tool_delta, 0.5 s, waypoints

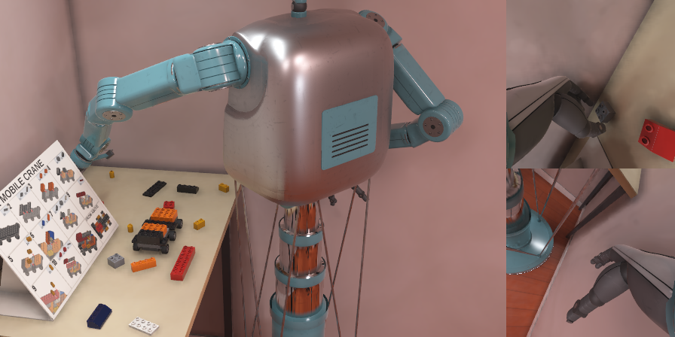R 292 994 1750, 41 91 -4, -78 38 50, 96, tips 15 -12 123, 21 106 124, 4 106 125. L -572 942 1668, -9 95 -29, 95 0 -30, 28, tips 15 -17 125, 15 -76 126, 6 -44 75. Base. Camera 982, 0 45 89, 100 1 0

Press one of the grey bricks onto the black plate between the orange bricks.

R500500500t500500500i500500500 L510498518501500500501t500500500m500500500 B500500500
